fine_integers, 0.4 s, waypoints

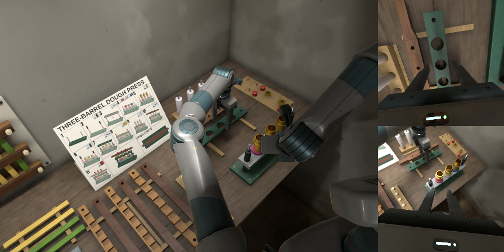R 410 -19 282, 53 -19 -82, -32 -95 0, 39. L 760 18 52, 0 0 -100, -90 -43 0, 76. Base. Camera -39 345 997, 65 -14 -75, -28 -96 -6
40964,-1873,28181,28699,-4772,8896,3890,76048,1791,5156,26539,-16792,-17,7633,0,0,0

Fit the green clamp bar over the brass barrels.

40996,-1862,28152,28699,-4779,8896,3890,76186,1943,2257,26532,-16786,-15,7633,1,-3,1
